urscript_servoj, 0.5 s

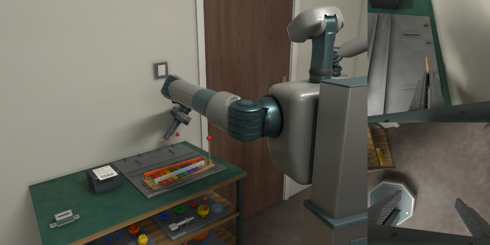R joints -15 128 14 126 119 -66 40, 436 -395 1032, 0 0 -100, 0 -100 0, 128. L joints 99 20 -123 61 -98 91 -28, 767 361 888, 1 61 -79, 92 30 24, 5. Torso joints 647. Base. Camera -678 619 1421, 93 -23 -30, -26 -96 -6
servoj([-0.2666, 2.2312, 0.2485, 2.1985, 2.0706, -1.1533, 0.6960]) # right
rq_move(0) # right
servoj([1.7205, 0.3499, -2.1417, 1.0639, -1.7068, 1.5902, -0.4806]) # left
rq_move(244) # left
set_torso([0.647])
set_base([0.000, 0.000, 0.0000])

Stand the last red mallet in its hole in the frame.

servoj([-0.2679, 2.2321, 0.2491, 2.1977, 2.0704, -1.1528, 0.6961]) # right
servoj([1.8057, 0.6562, -1.9794, 1.5073, -1.6010, 1.4284, -0.3632]) # left
rq_move(254) # left
set_base([0.000, 0.000, -0.0005])
